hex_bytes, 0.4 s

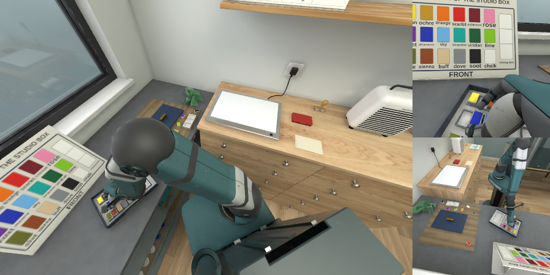R -439 675 126, -43 79 -44, -70 1 71, 19, tips 15 23 124, 15 71 125, 6 44 70. Base. Camera 710, 0 81 59, 100 0 0

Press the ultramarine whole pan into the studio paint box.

81670F7E397D6738ABCA58008008008008008008007FE814800800800
